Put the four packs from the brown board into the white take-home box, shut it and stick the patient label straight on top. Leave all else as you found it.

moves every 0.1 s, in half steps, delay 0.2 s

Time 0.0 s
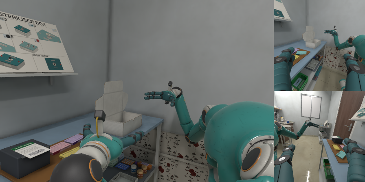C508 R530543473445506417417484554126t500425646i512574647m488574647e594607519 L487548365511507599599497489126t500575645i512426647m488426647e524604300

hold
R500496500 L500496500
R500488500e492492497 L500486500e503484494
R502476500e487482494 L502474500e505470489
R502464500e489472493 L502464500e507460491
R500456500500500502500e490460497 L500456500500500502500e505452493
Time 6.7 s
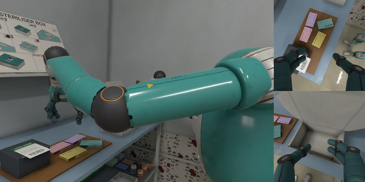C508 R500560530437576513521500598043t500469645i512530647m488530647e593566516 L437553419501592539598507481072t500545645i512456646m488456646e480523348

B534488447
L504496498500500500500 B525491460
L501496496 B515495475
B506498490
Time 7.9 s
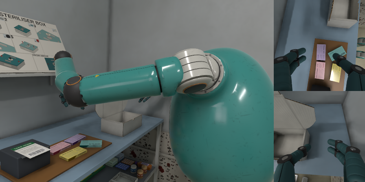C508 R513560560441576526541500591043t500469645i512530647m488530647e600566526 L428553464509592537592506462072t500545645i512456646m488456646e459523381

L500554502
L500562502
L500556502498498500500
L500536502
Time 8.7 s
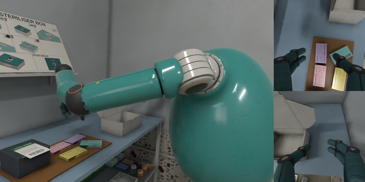C508 R513560560441576526541500591043t500469645i512530647m488530647e600565526 L428568465509593537592506462072t500545645i512456646m488456646e460529381

L502526502
L505556505
L507580509
L509586511
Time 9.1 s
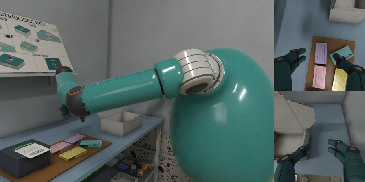C508 R513560560441576526541500591043t500469645i512530647m488530647e600566526 L429574465509593537592506462072t500545645i512456646m488456646e461532381

L507582509e519542510
L505570507
L503552506
L501536504
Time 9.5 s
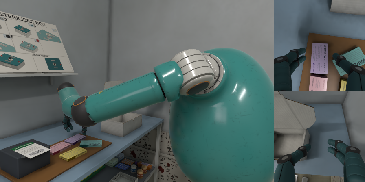C508 R513560560441576526541500591043t500469645i512530647m488530647e600566526 L430591467509593537592506462072t500545645i512456646m488456646e465540383

L500520500
hold
hold
hold
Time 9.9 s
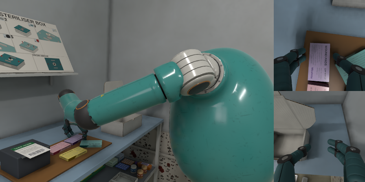C508 R513560560441576526541500591043t500469645i512530647m488530647e600565526 L431595468509592537592506462072t500545645i512456646m488456646e466541384

Lt500495500i500504500m500504500
Lt500488500i500512500m500512500
Lt500488500i500512500m500512500
Lt500497500i500501500m500501500
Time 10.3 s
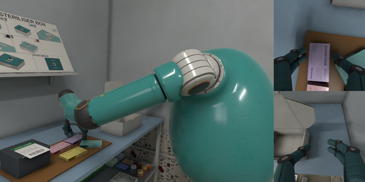C508 R513560560441576526541500591043t500469645i512530647m488530647e600566526 L431595468510592537592505462067t500543645i512459646m488459646e466541384

Lt500491500i500502500m500502500
Lt500486498i500505499m500505499
L496504501t500484498i500508499m500507499
L496488501i500507499m500507499
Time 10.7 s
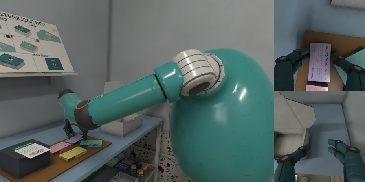C508 R513560560441576526541500591043t500469645i512530647m488530647e600566526 L431595468510593537592505462053t500537645i512467646m488466646e466541384

L498464500500498502500t500488498i500507499m500510499
L503430506502488502500m500512498
L511412509502478500500i500506499m500513498
L530416514502464500500
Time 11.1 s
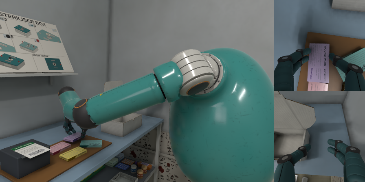C508 R513560560441576526541500591043t500469645i512530647m488530647e600566526 L431587468507592537594506466048t500533645i512470646m488466646e464539382

L549430518502454500500e501500490
L563454518502448500500e507516495
L571470517502446500500
L577482518502446500500
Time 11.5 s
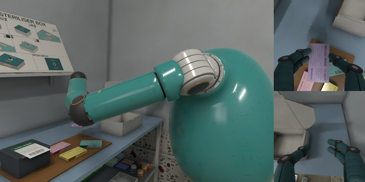C508 R513560560441576526541500591043t500469645i512530647m488530647e600565526 L440572471495592539600507497048t500533645i512471646m488466646e464538380

L577482522502446500500
L578486528502446500500
L578488540502446500500
L577494563502448500500e513480587
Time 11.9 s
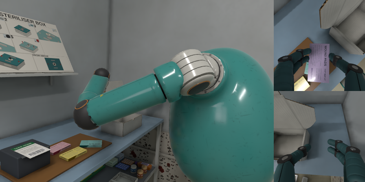C508 R513560560441576526541500591043t500469645i512530647m488530647e600566526 L456568476479591535593507536048t500533645i512471646m488466646e466541386

L575498583502452502500e509448604
L565502597502458502500e514432611
L556506604502464500500e535440616
L550508607502468498500e553446616
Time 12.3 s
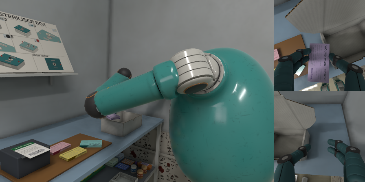C508 R513560560441576526541500591043t500469645i512530647m488530647e600565526 L472567492467590527574508567048t500533645i512471646m488466646e470533407

L550508607502472500500e571458612
L544508591502476500500
L535506570502480500500
L519502540502488500500
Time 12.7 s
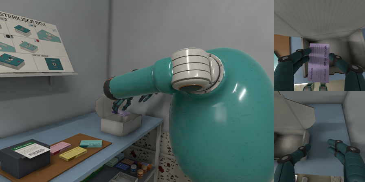C508 R513560560441577526541500591043t500469645i512530647m488530647e600566526 L483569515462591518557507582048t500533645i512471646m488466646e484524431

L508502517502496500500
hold
hold
hold
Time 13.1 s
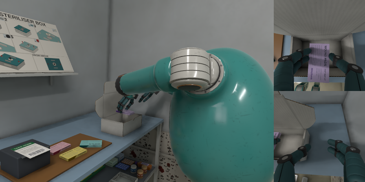C508 R513560560441576526541500591043t500469645i512530647m488530647e600565526 L485569519461590517553507584048t500533645i512471646m488466646e490522436

L490526503500500498500
L480552505498500496500
L474570505497500494500
L477574507499500494500
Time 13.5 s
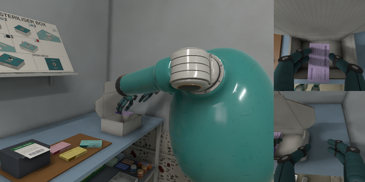C508 R513560560441576526541500591043t500469645i512530647m488530647e600566526 L483575520462591516553507584048t500533645i512471646m488466646e491524436

L484576504499500496500
L492568503500500498500
L496554501
L500538500
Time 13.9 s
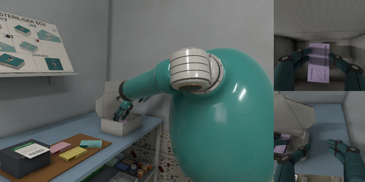C508 R513560560441576526541500591043t500469645i512530647m488530647e600566526 L479591521465592515553506584048t500533645i512471646m488466646e495529437

L500520500
hold
hold
hold
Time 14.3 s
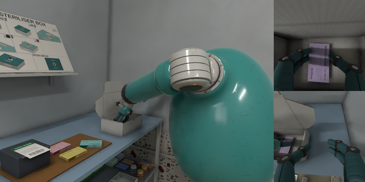C508 R513560560441576526541500591043t500469645i512530647m488530647e600565526 L479596521465592516553506584048t500533645i512471646m488466646e497531438

L500500500t500495499i500503499m500506499
L500496500t500501500i500501500m500501500
L500486500t500502500i500498500m500498500
L500472500t500502500i500497500m500497500
L503450496t500503500i500495500m500496500e483488494
L509428489t500508500i500489500m500492500e474482489
L518408480t500516500i500482501m500485500e466474486
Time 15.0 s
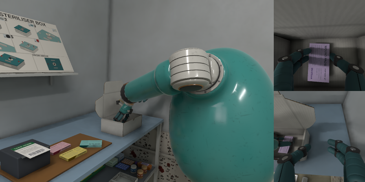C508 R513560560441576526541500591043t500469645i512530647m488530647e600566526 L479592520465592516553506584052t500536645i512469646m488464646e494529437

L518402467t500522500i500475501m500478500e457472479
L503416441t500523501i500474501m500479500
L481438414498498498500t500515501m500483500e425484437
L460464396498496498500t500510500i500490499e419488418
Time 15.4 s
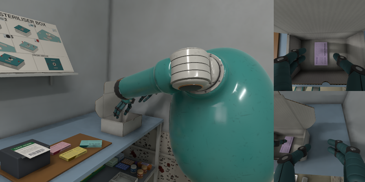C508 R513561560441576526541501591043t500469645i512530647m488530647e600566526 L482570513465592516554505584096t500557646i512444647m488443647e484524431

L449486388t500506499i500496499e423494403
L445496384498496498500e428488392
L443496386t500501500e439486389
L435502389498496498500
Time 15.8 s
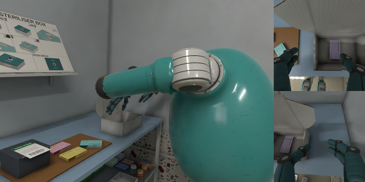C508 R513560560441576526540500591043t500469645i512530647m488530647e600566526 L472565490465592516552505585117t500568645i512435647m488434647e468522411

L428508394499496496500
L419512404499494496500
L412516410498494498500
L406520415500494500500
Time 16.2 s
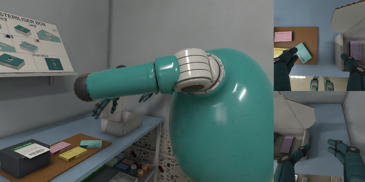C508 R513560560441576526540500591043t500469645i512530647m488530647e600566526 L459565469466593515550505587117t500567646i512434646m488433647e459521386

L405522419500494500500
L405522419500494498500
L407520421500494498500
L421518432
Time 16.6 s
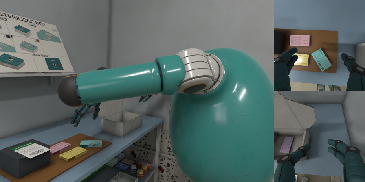C508 R513560560441576526540500591043t500469645i512530647m488530647e600566526 L436570450466593513545504589116t500567646i512434646m488433647e458520367

L439512447500498500500
L464508468500498500500
L484504486
L496502497
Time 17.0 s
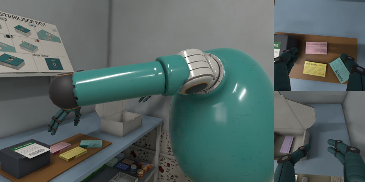C508 R513560560441576526541500591043t500469645i512530647m488530647e600566526 L423573438466593512543504590116t500567646i512434646m488433647e459519358

hold
hold
L496518501
L490540501
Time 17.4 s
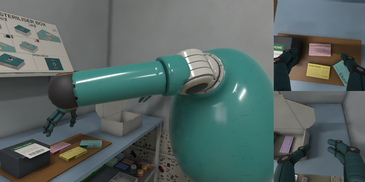C508 R513560560441576526541500591043t500469645i512530647m488530647e600565526 L422574438466593512543504590116t500567646i512434646m488433647e459519358

L486560502500498500500
L484566504
L488564502
L492554501
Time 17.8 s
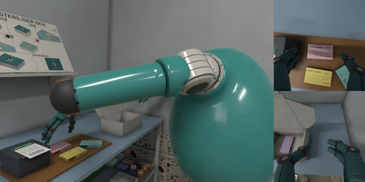C508 R513560560441576526541500591043t500469645i512530647m488530647e600566526 L419587438466593512542504590116t500567646i512434646m488433647e459524359

L496542501
L498530502
L498516500
hold
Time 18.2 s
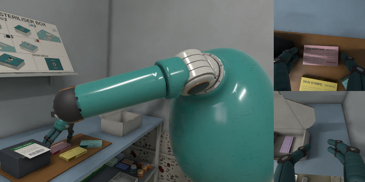C508 R513560560441576526541500591043t500469645i512530647m488530647e600565526 L418595438466593512542504590116t500567646i512434646m488433647e461529361

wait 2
Lt500491500i500509500m500508500
Lt500488500i500513500m500511500
Lt500488500m500511500
Lt500491500i500505500m500504500
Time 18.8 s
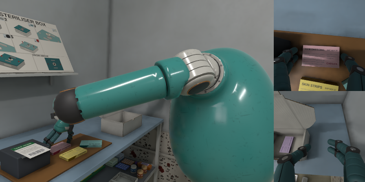C508 R513560560441576526541500591043t500469645i512530647m488530647e600565526 L418595438466593512542503590110t500565646i512438647m488437647e461529361

Li500503500m500504500
Lt500503500m500502500
Lt500499502i500506501m500506501
Lt500494502i500509501m500509501
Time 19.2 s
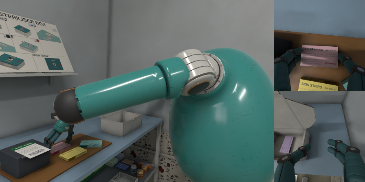C508 R513560560441576526541500591043t500469645i512530647m488530647e600566526 L418595438466593512542504591096t500558645i512446646m488444647e461529361

L500490500t500491502m500508501
L500474502t500487500i500509500m500510500
L501446506t500487500m500511500
L503422510500502502500m500513500
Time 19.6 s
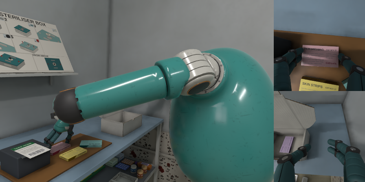C508 R513560560441576526541500591043t500469645i512530647m488530647e600566526 L418593438466593512542504590091t500558647i512453647m488445647e460528361

L519414522t500490500i500505499
L543422539500504500500t500492500i500503499m500511500
L566442556500504500500t500494500i500501499m500509500
L581464566500504500500t500496500i500499500m500507500
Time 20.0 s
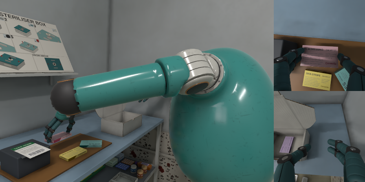C508 R513560560441576526541500591043t500469645i512530647m488530647e600565526 L422576443465593513544504590091t500558646i512453646m488446647e458521362

L588480569500504502500t500497500m500506500
L590484571500504502500t500498500m500505500
L590484571500504502500i500501500m500504500
L592484571502504500500t500499500e508512578
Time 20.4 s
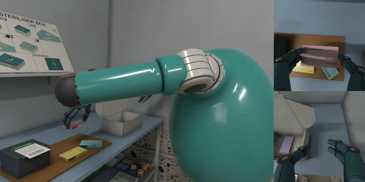C508 R513560560441576526541500591043t500469645i512530647m488530647e600566526 L438570455465592514546504589093t500558645i512452646m488445646e458521374

L588488573502504500500t500499501e515512583
L583490578500504502500i500500501m500503501e520506590
L576492587500504502500e527500597
L566502592500504500500t500499500i500499500e533502599
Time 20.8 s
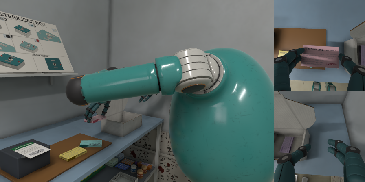C508 R513560560441576526541500591043t500469645i512530647m488530647e600565526 L458567471464592516549504587094t500560645i512453646m488446646e461522393

L557504600t500498500
L551506602502504502500t500495501i500502500m500504500
L549506603
L547508603t500494501i500503500m500506500
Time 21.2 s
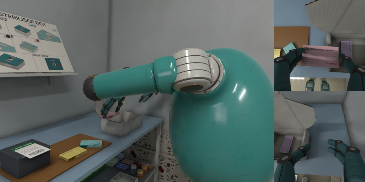C508 R513560560441576526541500591043t500469645i512530647m488530647e600566526 L473567494464592517551504586094t500560645i512452647m488445647e469522414

L544508593500504502500t500496500m500506500
L536506576
L523504552t500497500i500501500m500505500
L511502527t500497500
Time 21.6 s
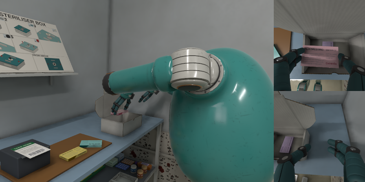C508 R513560560441576526541500591043t500469645i512530647m488530647e600566526 L483569514463591517553505585092t500559645i512454647m488446646e483519432

L503502510m500504500
Lt500498500
hold
L500500500502500500500
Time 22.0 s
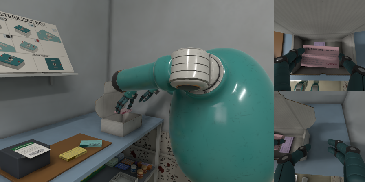C508 R513560560441576526541500591043t500469645i512530647m488530647e600566526 L484569517463591518553505585093t500559645i512454647m488446646e487518435

Li500499500
hold
L496512501
L494532501498500496500
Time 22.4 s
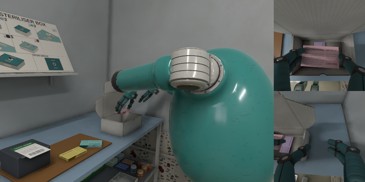C508 R513560560441576526541500591043t500469645i512530647m488530647e600566526 L485569518463591518553504585093t500560645i512454647m488446646e486518435

L490554503497500494500
L490566503497500494500
L492570503498500496500e521536503
L494566501
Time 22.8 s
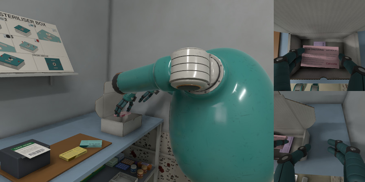C508 R513560560441576526541500591043t500469645i512530647m488530647e600566526 L483578518466592517553504585093t500560645i512453647m488446646e488522435

L498554500
L500542500500500500500
L500526500
L500510500
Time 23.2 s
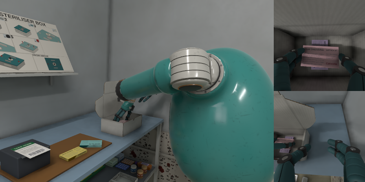C508 R513560560441576526541500591043t500469645i512530647m488530647e600565526 L482591518467593516553504585093t500560645i512453647m488446646e492528435

hold
hold
Lt500499500m500502500
L500498500t500499500m500499500
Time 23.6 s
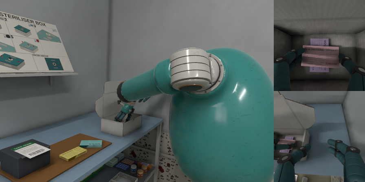C508 R513560560441576526541500591043t500469645i512530647m488530647e600565526 L482593518467593516553504585093t500560645i512453647m488446646e492529435

L500490500t500502500i500498500m500498500
L500480500t500503500i500497500m500497500
L500458498t500505500i500495500m500496500
L503438496t500506500i500488500m500493500
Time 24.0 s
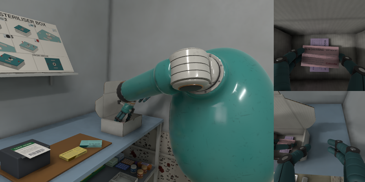C508 R513560560441576526541500591043t500469645i512530647m488530647e600566526 L482591518467593516553504585095t500561645i512453647m488444646e491528435

L506418487t500507500i500483500m500490500
L505408475500502498500t500504500m500493500
L491418449500506498500e444478457
L474440423498512498500t500499501e431494432
